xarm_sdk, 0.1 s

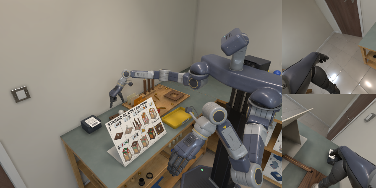R 542 -547 223, 0 1 -100, 99 16 0, 66, tips 15 -10 123, 15 98 126, 6 43 75, -10 40 66, -21 40 59. L 535 209 362, 0 0 -100, -100 0 0, 96, tips 15 12 123, 21 -106 124, 4 -106 125, -13 -107 122, -28 -104 102. Base. Camera 882 589 963, -38 -78 -49, -89 46 -4
right.set_servo_cartesian([542.5, -547.1, 222.6, 179.9, -0.3, 99.2])
right.set_gripper_position(582)
right.move_thumb(15.0, -9.9, 123.5)
right.move_index(15.0, 98.5, 125.9)
right.move_middle(6.4, 43.1, 74.6)
right.move_ring(-10.2, 40.1, 66.0)
right.move_little(-21.2, 39.6, 59.1)
left.set_servo_cartesian([534.8, 209.2, 362.2, 179.9, 0.1, -90.0])
left.set_gripper_position(850)
left.move_thumb(15.0, 12.0, 123.1)
left.move_index(21.1, -105.7, 124.2)
left.move_middle(4.0, -106.2, 125.3)
left.move_ring(-12.5, -106.9, 121.6)
left.move_little(-28.1, -104.4, 102.2)
base.move(0.0, 0.0, 0.0)

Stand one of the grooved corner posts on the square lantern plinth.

right.set_servo_cartesian([540.2, -530.6, 202.2, 179.9, -4.8, 99.2])
right.set_gripper_position(416)
right.move_thumb(15.0, 5.4, 124.1)
right.move_index(15.2, 89.9, 125.5)
right.move_middle(6.5, 43.1, 74.4)
right.move_ring(-10.3, 40.0, 65.9)
right.move_little(-21.8, 39.6, 59.4)
left.set_servo_cartesian([534.8, 209.2, 362.2, 179.9, 0.0, -90.0])
base.move(-0.2, 0.0, 0.0)
